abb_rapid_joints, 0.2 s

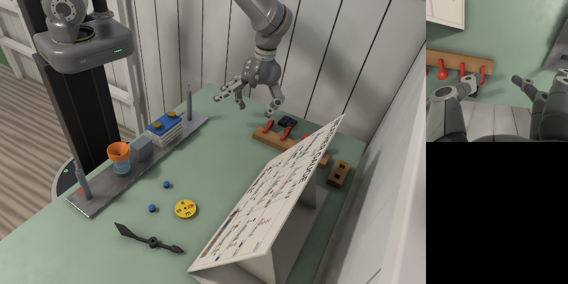R joints -60 58 -53 81 25 78 137, 621 309 117, -1 -1 -100, -93 -38 1, 64, tips 0 -45 176, 30 122 159, 0 42 178, -30 124 157. Torso joints 759. Base. Camera 1083 -320 665, -53 51 -68, 67 74 4
MoveAbsJ [-60.5,57.6,-53.0,80.5,24.8,78.1,136.8], vmax, fine, tool0;
g_MoveTo 63.9;
Set_thumb [0.0,-44.9,175.6];
Set_index [30.3,122.4,159.0];
Set_middle [0.0,42.3,178.0];
Set_ring [-30.3,124.5,157.0];
Set_torso [759.1];
Set_base [0.0,0.0,0.0];

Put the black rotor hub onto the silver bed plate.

MoveAbsJ [-59.5,63.6,-53.2,68.3,25.0,84.0,146.6], vmax, fine, tool0;
g_MoveTo 63.3;
Set_thumb [0.0,-44.8,175.6];
Set_index [30.3,125.6,155.9];
Set_middle [0.0,42.4,178.0];
Set_ring [-30.3,124.2,157.2];
Set_base [0.1,0.0,0.0];
